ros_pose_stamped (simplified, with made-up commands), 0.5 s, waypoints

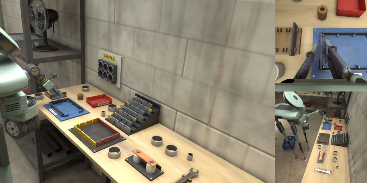R 562 369 59, 60 0 -80, 0 -100 0, 17. Camera -44 -997 697, 65 67 -37, 74 -67 7
pose: {position: {x: 0.5618, y: 0.3693, z: 0.0590}, orientation: {x: 0.949, y: -0.001, z: 0.314, w: 0.001}}
gripper: {position: 0.0175}

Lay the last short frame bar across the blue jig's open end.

pose: {position: {x: 0.5879, y: 0.4418, z: 0.1001}, orientation: {x: 0.957, y: -0.002, z: 0.291, w: 0.000}}
gripper: {position: 0.0180}
